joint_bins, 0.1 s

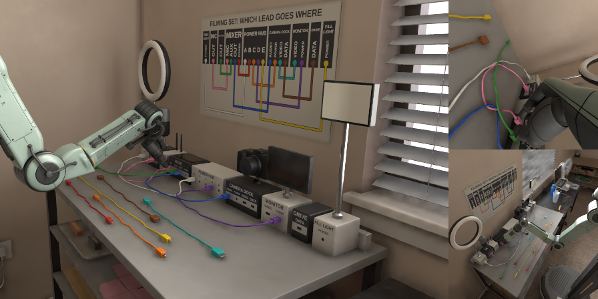R joints -18 17 99 34 -77 -82, 626 299 866, 52 13 -85, -9 99 9, 6, tips 19 38 148, 21 74 150, 8 52 85, -14 49 76. Torso joints 604. Base. Camera 209 -1006 1217, 44 87 -22, 89 -45 3

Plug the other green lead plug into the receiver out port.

122 129 130 120 125 145 13 128 128 128 128 128 128 129 127 129 128 128 128 128 128 128 128
